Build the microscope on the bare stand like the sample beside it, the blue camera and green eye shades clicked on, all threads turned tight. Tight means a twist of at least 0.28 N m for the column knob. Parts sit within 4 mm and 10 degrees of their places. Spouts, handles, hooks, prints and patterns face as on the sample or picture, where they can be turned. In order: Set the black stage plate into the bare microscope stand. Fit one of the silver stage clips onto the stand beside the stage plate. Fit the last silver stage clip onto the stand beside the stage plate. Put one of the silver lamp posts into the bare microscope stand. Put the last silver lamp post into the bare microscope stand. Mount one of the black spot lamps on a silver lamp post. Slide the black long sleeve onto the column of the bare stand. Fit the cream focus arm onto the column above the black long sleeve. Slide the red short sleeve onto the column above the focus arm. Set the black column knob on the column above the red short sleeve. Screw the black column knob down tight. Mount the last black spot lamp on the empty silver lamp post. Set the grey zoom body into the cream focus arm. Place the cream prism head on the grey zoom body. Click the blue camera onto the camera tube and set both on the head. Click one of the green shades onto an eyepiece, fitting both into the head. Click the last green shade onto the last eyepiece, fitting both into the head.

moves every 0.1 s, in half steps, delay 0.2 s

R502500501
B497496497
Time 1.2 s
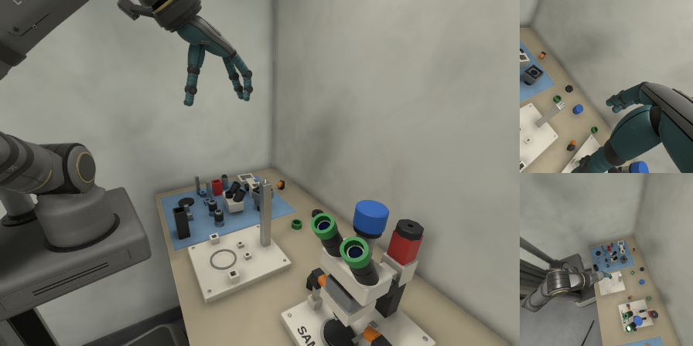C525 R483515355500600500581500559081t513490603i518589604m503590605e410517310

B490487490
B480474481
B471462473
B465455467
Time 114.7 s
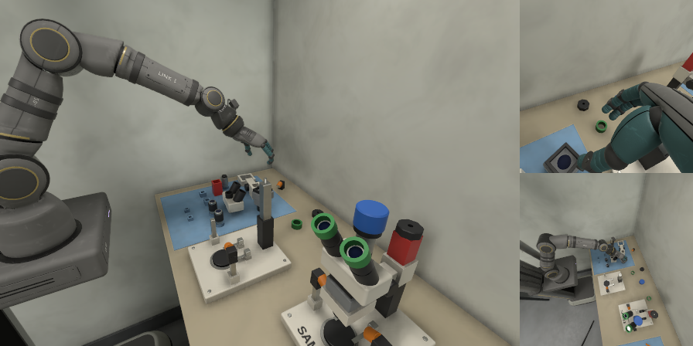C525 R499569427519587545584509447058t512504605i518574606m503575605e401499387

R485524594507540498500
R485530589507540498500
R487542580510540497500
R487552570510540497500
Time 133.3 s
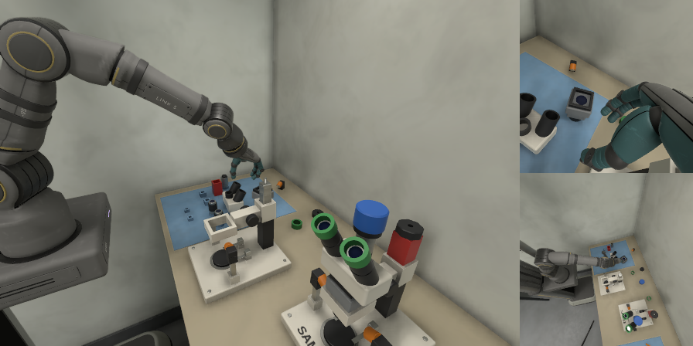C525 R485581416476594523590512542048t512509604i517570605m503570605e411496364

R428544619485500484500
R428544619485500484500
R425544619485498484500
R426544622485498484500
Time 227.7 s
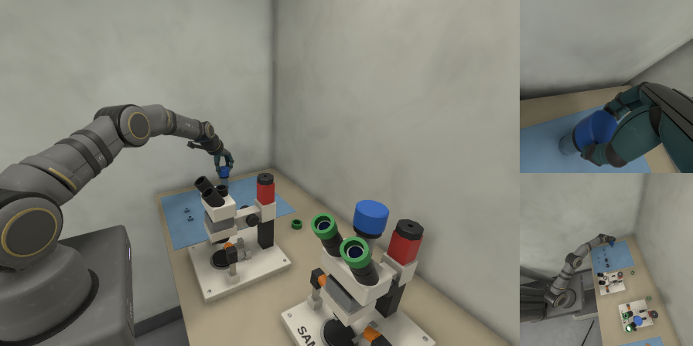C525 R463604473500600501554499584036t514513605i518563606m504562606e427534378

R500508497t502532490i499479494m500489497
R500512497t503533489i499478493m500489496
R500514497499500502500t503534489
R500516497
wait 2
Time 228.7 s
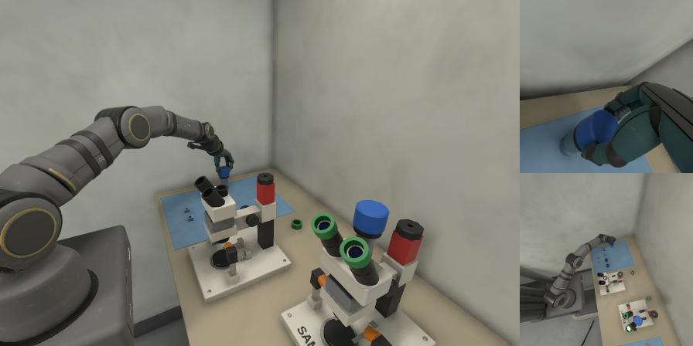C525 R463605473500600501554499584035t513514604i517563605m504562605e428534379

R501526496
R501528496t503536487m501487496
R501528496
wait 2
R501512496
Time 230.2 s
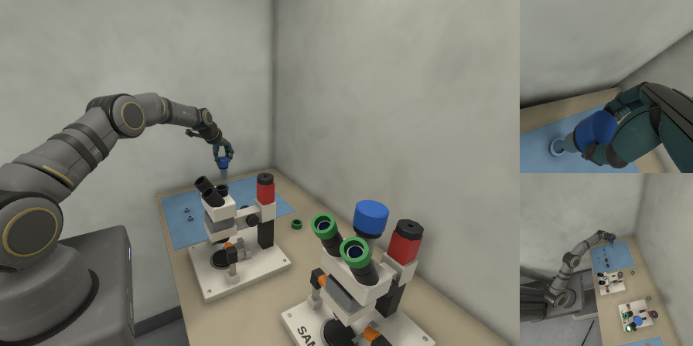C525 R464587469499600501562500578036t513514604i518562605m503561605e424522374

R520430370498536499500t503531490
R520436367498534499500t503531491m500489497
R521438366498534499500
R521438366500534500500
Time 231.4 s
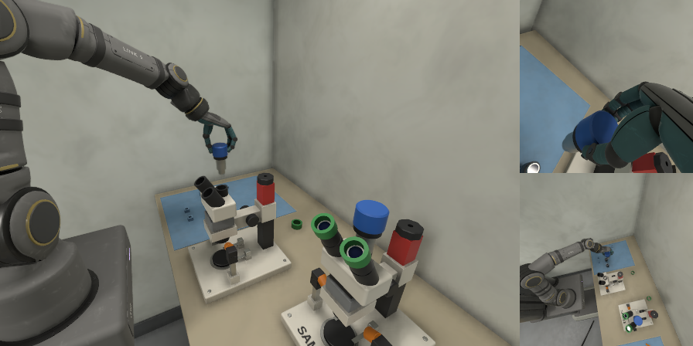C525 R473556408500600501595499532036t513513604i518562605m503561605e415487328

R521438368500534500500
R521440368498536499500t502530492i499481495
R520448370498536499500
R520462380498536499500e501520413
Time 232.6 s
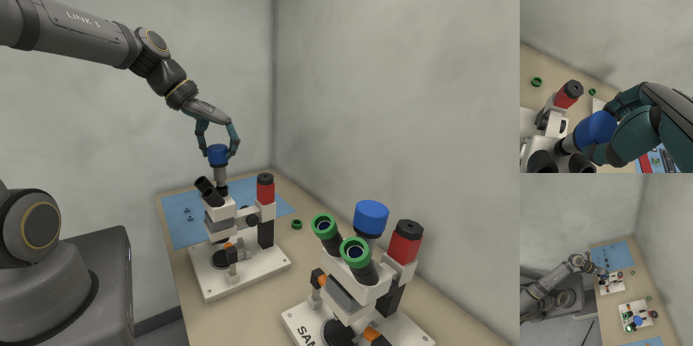C525 R479545370502600501600499496036t513513605i518562605m503561605e418490298

hold
R503500500t502529492m501490497
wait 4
R503500500499500502500
R502504497497500500500
R502508497
R501512498
R503512500
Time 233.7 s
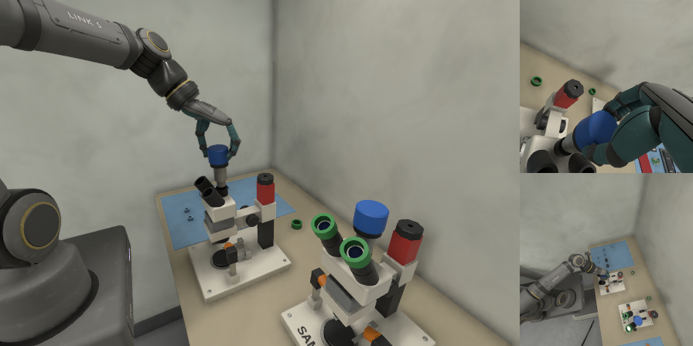C525 R479546370501600501600499496036t513513605i518562606m503561605e418490298

R503512500
R503514500
R501514498
R501514498
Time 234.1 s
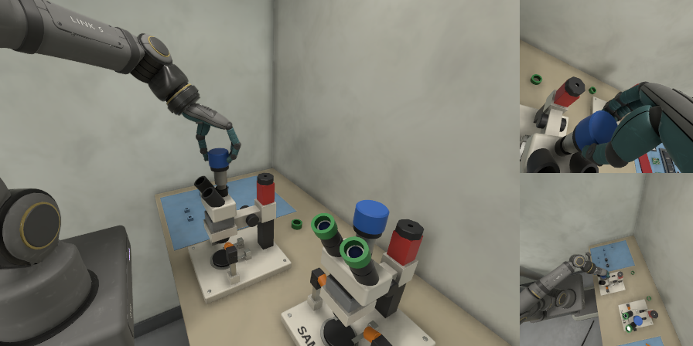C525 R479548370501600500600499496036t513513605i518562606m503561605e417490299

R500512500
R502508501
hold
hold
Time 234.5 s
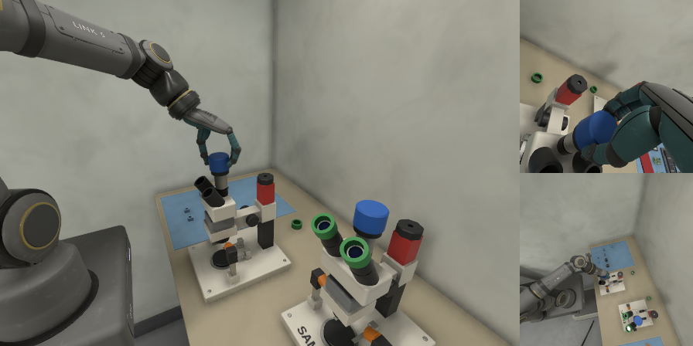C525 R479550370501600500600499496036t513513605i518562606m503561605e417489299

R501502498
hold
hold
Rt501516497i499490498m501494498
Rt500499500i500499500m500499500
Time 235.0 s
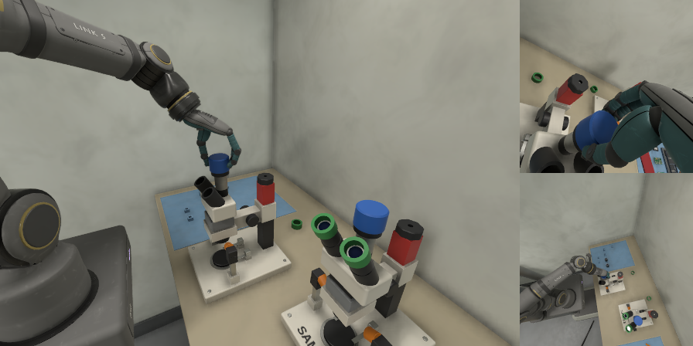C525 R479550370501600500600499496037t513513605i518563606m504562606e417489299

Ri500501500m500501500
Rt500499500i500502500m500502500
Rt500499500i500502500m500502500
Rt500498500i500502500m500503500
Rt500494500i500508500m500508500
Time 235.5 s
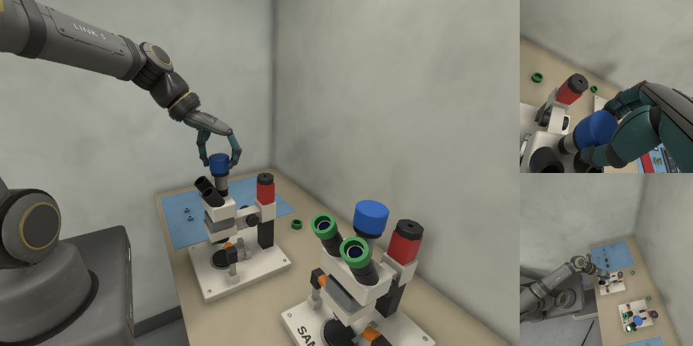C525 R479551370501600500600499496041t513511605i518565606m504564606e417489299

Rt500496500i500507500
Rt500498500i499503500m500504500
hold
R503490500t500497500i500503500m500504500
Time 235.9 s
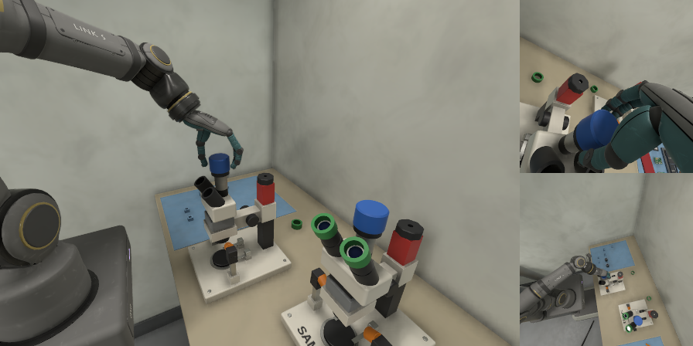C525 R479551370501600500600499496052t513507605i518572606m503571606e417489299

R502470501
R500444500
R500416500497498500500e506504489
R516418512492492497500t500504500i500497500m500496500
R544442535486484495500
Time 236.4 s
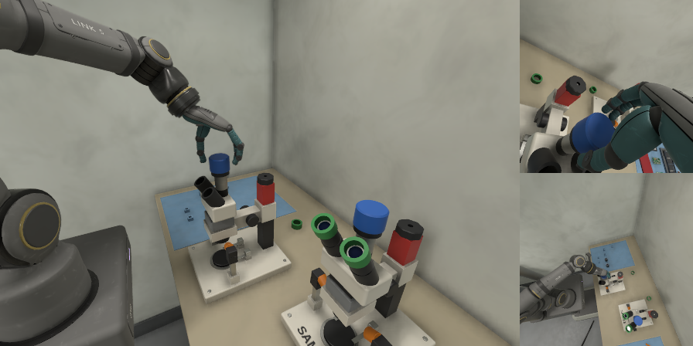C525 R479546370501600500600499495058t513504605i518574606m503575606e417490298

R572484557482480494500i500497500
R590526573480480493500t500504500
R598554576480480493500t500513499i500493499m500496499
R600570577483480492500t500502500i500499500m500499500
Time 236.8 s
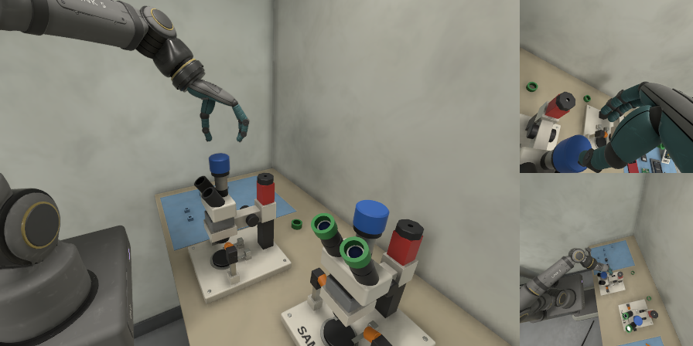C525 R485537375504600493600497503051t513508605i518571606m503571606e418487310

R600574577483482492500t500497500m500501500
R601576576485482494500t500493500
R601576576485482494500t500496500
R601578576484480495500
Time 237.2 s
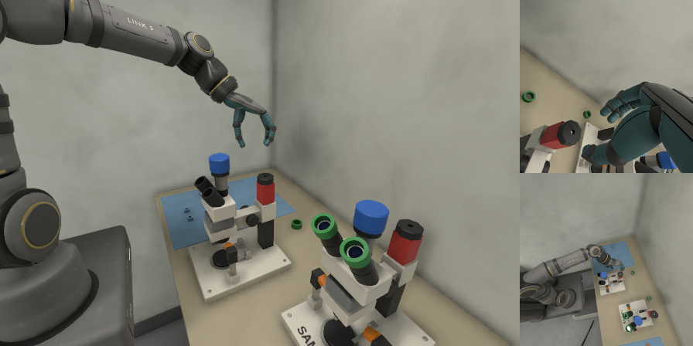C525 R501547388508598483599494514046t513511605i518570606m503570605e417490337

R599582575484482495500
R596588572482482497500
R586598565482482497500
R575612556482482497500
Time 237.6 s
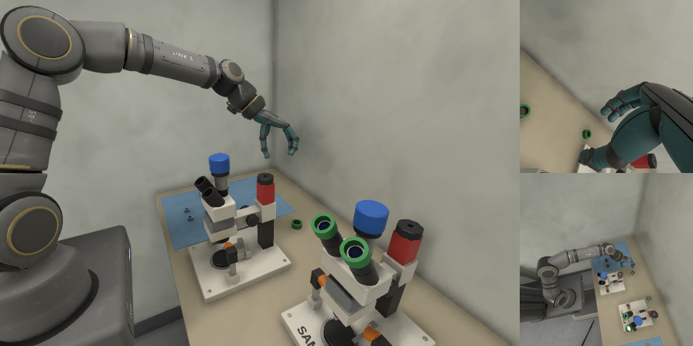C525 R516559400513596475597494525049t513509605i518570606m503571605e427502357

R558624543484482498500
R541634528486484499500
R525640516487486498500
R512644507487486498500
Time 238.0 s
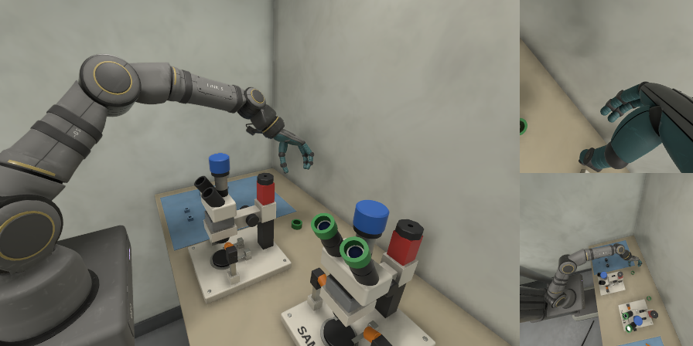C525 R528579410517592465593496536049t513508605i518570606m503571605e437517366

R504642501488488499500
R500636500488488499500
R500616500490490500500
R501590498
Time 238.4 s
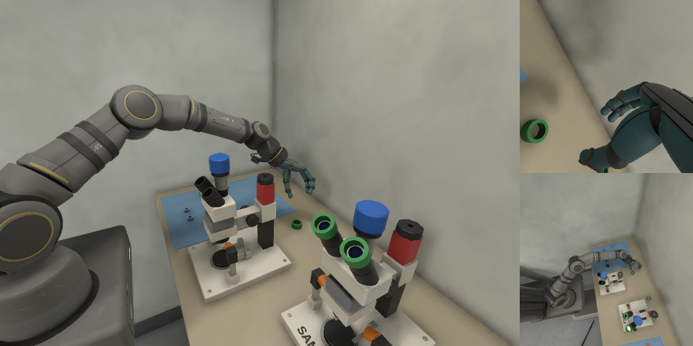C525 R530599411520590460591498542049t513508605i518570606m503571605e440529372

R500558497494496501500
R500530497
hold
hold
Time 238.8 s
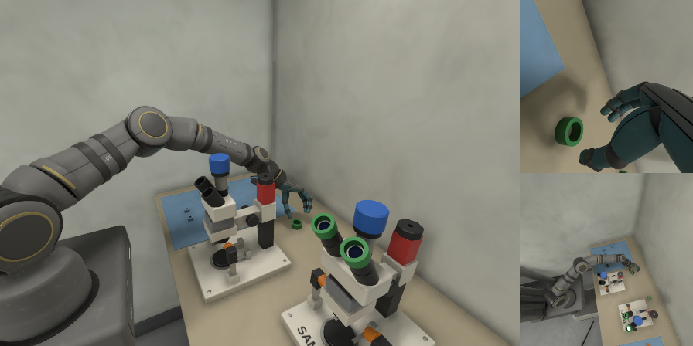C525 R530613410522588457589500545049t513508605i518570606m503571605e441537374

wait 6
R500510497
R500520497
R498530496
R500534497
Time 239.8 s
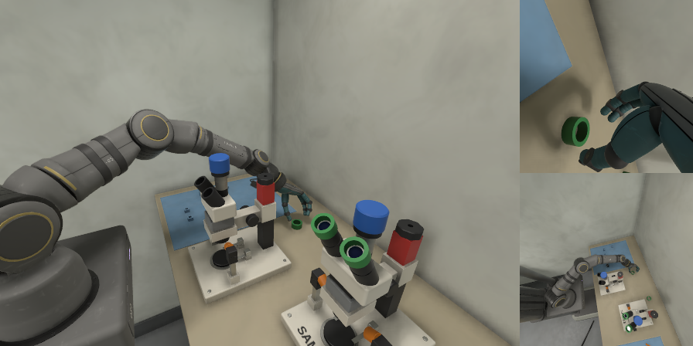C525 R530615410522588457589500545049t513508605i518570606m503571605e441538374

R500532497
R501528498
hold
hold
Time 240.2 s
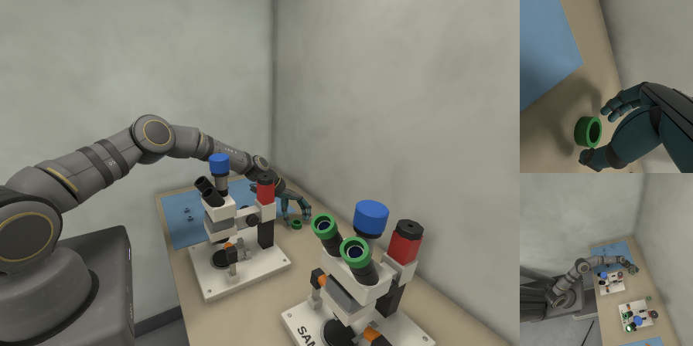C525 R530620410522587457589500545049t513508605i518570606m503571605e442541375

hold
Rt500503500i500498500m500497500
Rt500508500i500492500m500491500
Rt500512500i500489500m500488500
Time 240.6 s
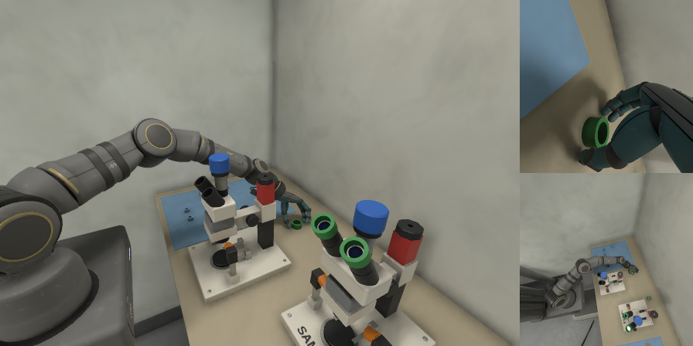C525 R530621410522588457589500545048t513509605i518570606m503570605e442542375

Rt500511500i500488500m500488500
Rt500510500m500494500
Rt500500499i500497499m500499499
Rt500507498i500494498m500497498
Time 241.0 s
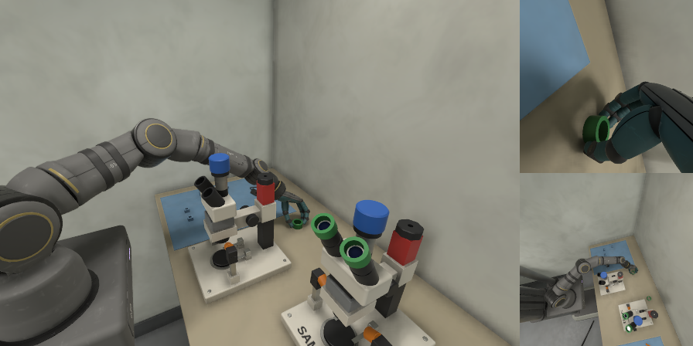C525 R530621410522588457589500545029t513518605i517561606m503559606e442542375

Rt501515496i500489497m500494498
Rt502521494i500486496m500493498
hold
Ri500486497m500493498
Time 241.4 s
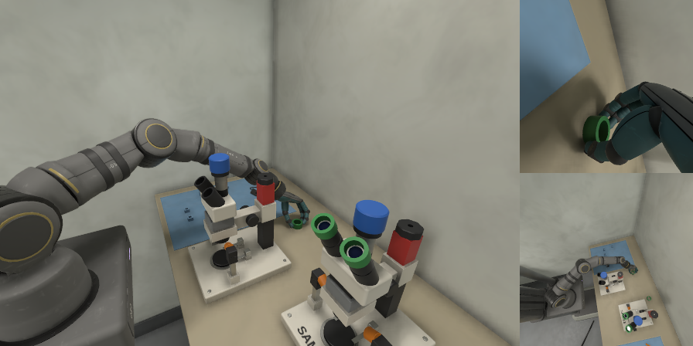C525 R530621410522588457589500545027t513519604i517560605m503558605e442542375

hold
Rm501493498
hold
hold
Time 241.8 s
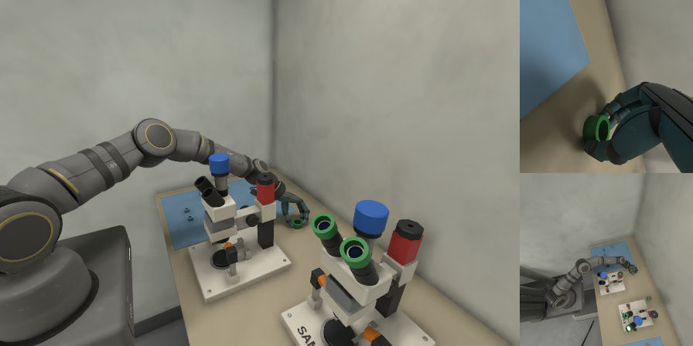C525 R530621410522588457589500545027t513519604i518560605m503558605e442542375

R500484500
R498466499500498500500
R496436499502490501500t501516496i499488497m500494498
R487416498503482502500t501513497i499490498m500495499
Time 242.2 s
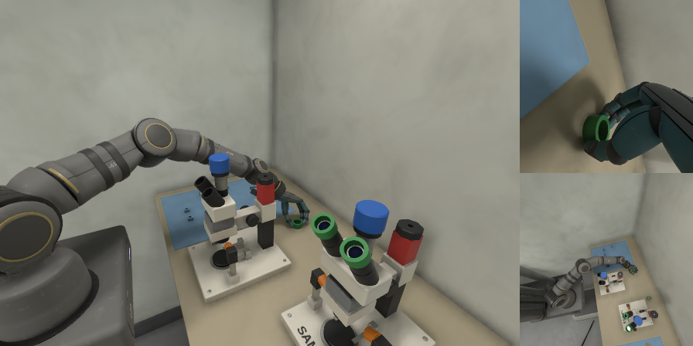C525 R530620410522587457589500545027t513519604i518560606m504558605e441541375

R458414499503472502500
R426428499503466502500t501514497
R393450502503462502500m500495498
R374468501503460502500t501515496i500489497
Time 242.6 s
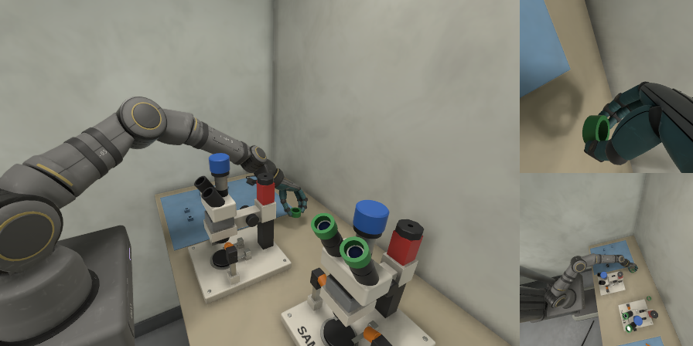C525 R525607411526588461583500556028t513519604i518560606m504558606e436526372

R364480501502458504500t501517496i500488497m500494498
R359486501500458503500t502519495i499487497
R357490500499458502500t502521494i499486496m500493498
R357490500500460500500
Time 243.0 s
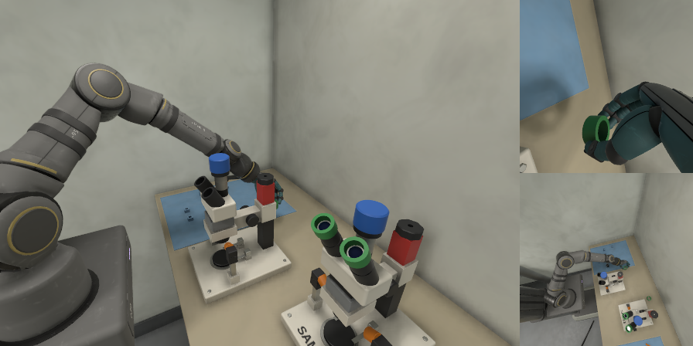C525 R504603411534589470567500574027t513519604i518559606m503558605e421513369

R357492500498460499500
R362492501498460499500
R372500501498462496500
R389510501498464496500
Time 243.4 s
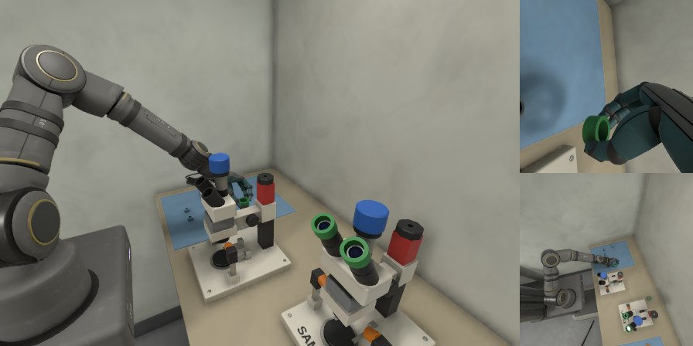C525 R479601412541589479546500589027t513519604i517559605m503558605e403507364

R423524500498472496500
R458534499497480498500t501514497i500491498m501496499
R487528498
R498518499
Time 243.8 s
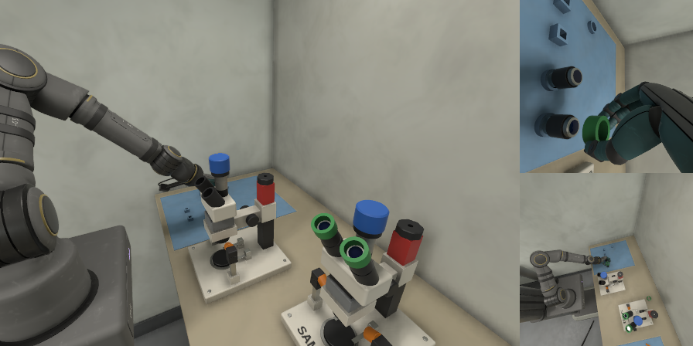C525 R466604412546588484533500594027t513519604i518559605m503558605e391509362

Rm500495498
hold
hold
hold
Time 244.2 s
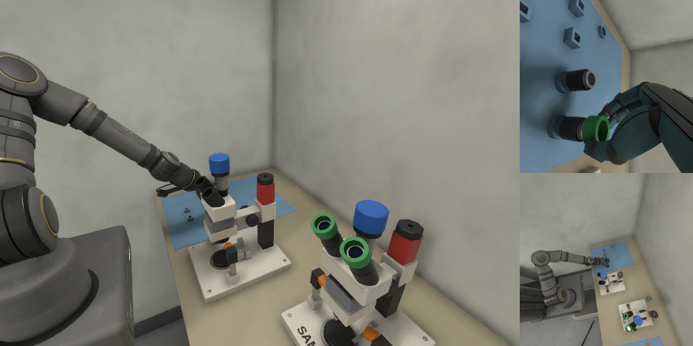C525 R466606412546587485531500595028t513518604i518559606m503558605e390511363

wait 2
R504502498
R504504498502500501500
R504508498
R503510500
R501512498
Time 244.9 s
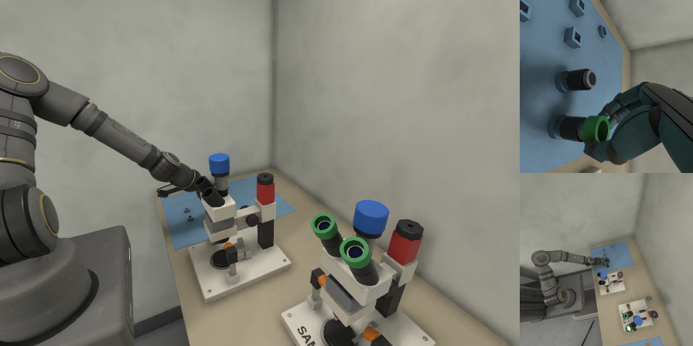C525 R466607412546588485531500595028t513518604i518559606m503558605e390511364

R501512498
R501512498
R501512498
R503508500
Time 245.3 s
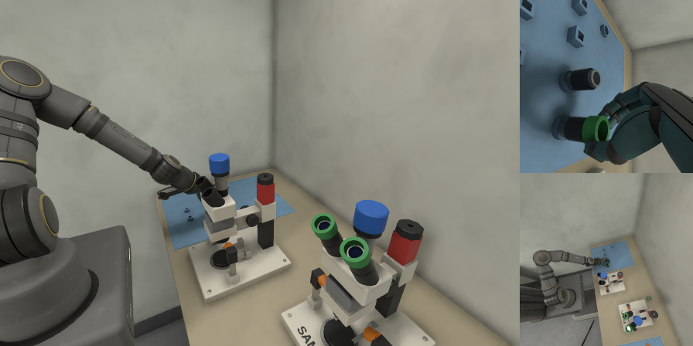C525 R466609412546588485531500595028t513518604i518559606m503558605e390513365

Rt502516496i499490497
Rt503518495i499489497
R501500498t503521494i499487497m501494498
hold
hold
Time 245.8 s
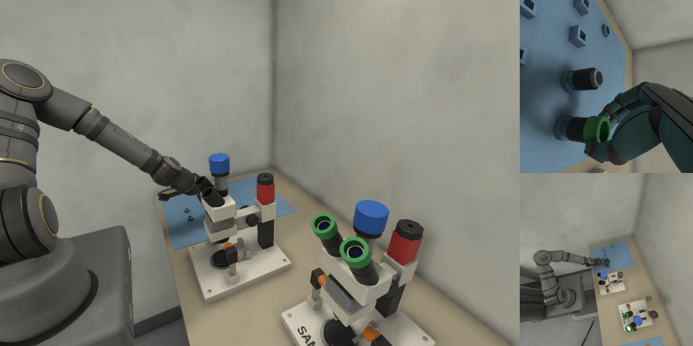C525 R466610412546588485531500595027t512519604i517559605m503558605e390513366

hold
hold
hold
R504506498t503524492i500484495m500492497
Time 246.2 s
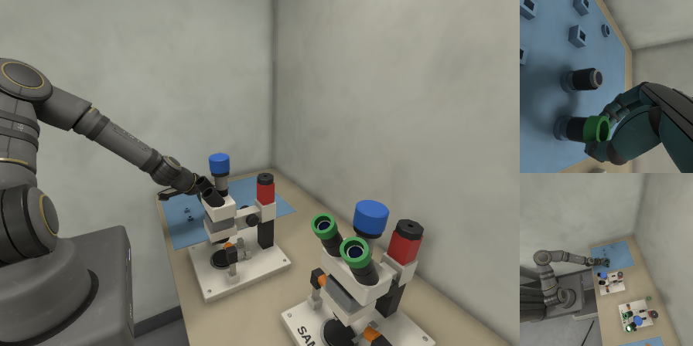C525 R466609412546588485531500595027t512519604i517559605m504558605e390513365

R504510498t504528490i500481494m500491497
R504514498499498502500t504529490
R502516497m500491497
R504516498
hold
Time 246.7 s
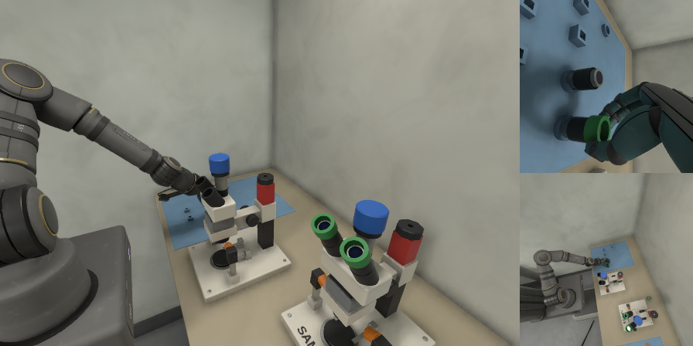C525 R466610412546588485531500595026t512519604i517559605m503558605e390513366

hold
hold
hold
Re510500503
Re524490501
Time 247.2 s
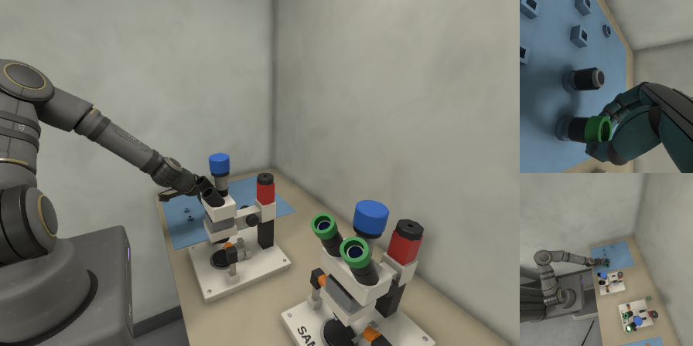C525 R466610412546588486530500595026t511519604i517559605m503557605e390514366

Re536482499
Re540478497
Re542478497
Re545480494
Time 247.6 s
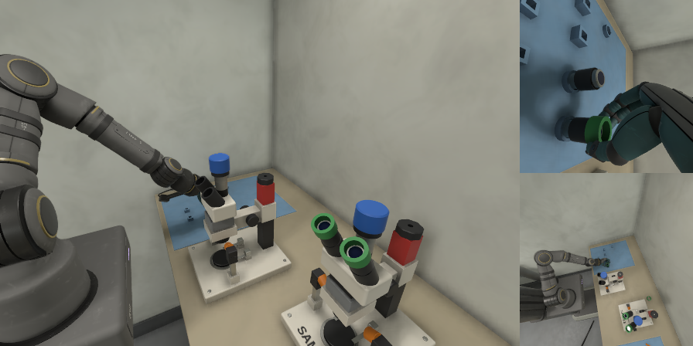C525 R466610413546588486530500595026t511519604i517559605m503557605e394511365

Re548480493
Re549482492
Re552482491
Re556482489
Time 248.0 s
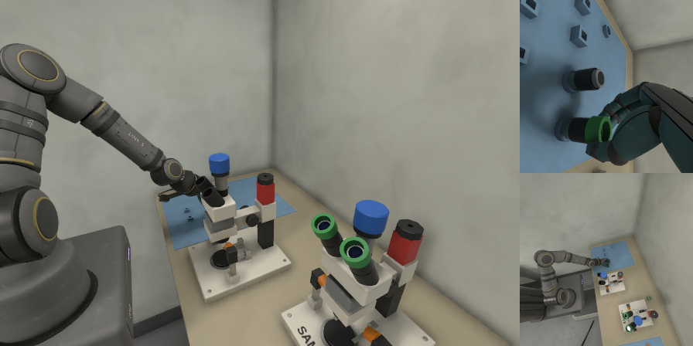C525 R466610413546588486530500595026t511519604i517559605m503557605e401507364

Re561482488
Re565484486
Re571486486
Re573488482
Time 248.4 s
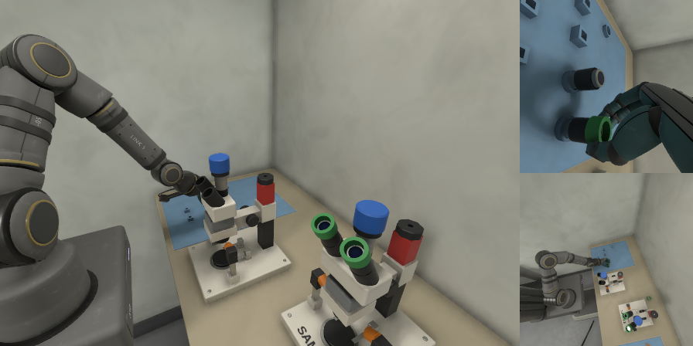C525 R466610413546588486530499595026t511519604i517559605m503557605e409503361

R502498497
R502482497
R502464497502502501500e501478468
R502446497503504500500t503527490e488472463
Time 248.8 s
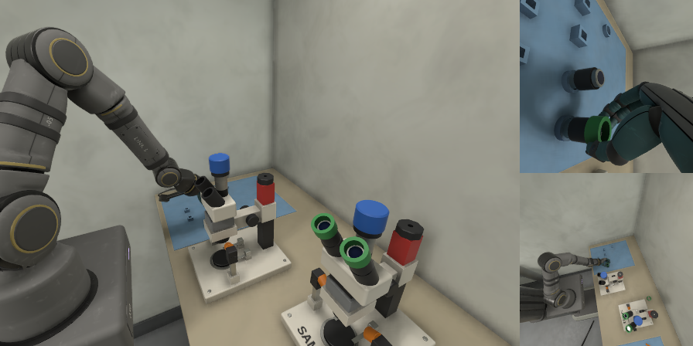C525 R466609412545588485530500595026t513519604i517559605m503557605e417501358

R502432497507514500500t501520494i500486496m501494498e480470457
R501424498512524501500t500520494e472470457
R501420496519534502500
R498420489522540501500
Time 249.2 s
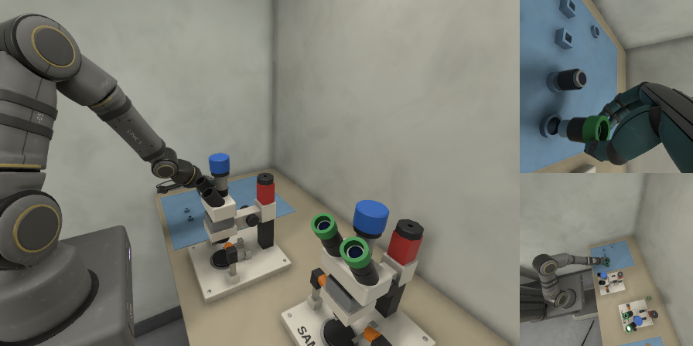C525 R467600412545588486536497593027t512519604i518559605m504558605e415496352

R497426478522544501500
R496432469520546503500
R493438462520548503500
R491440458520546503500t503522494i499485496m500492498
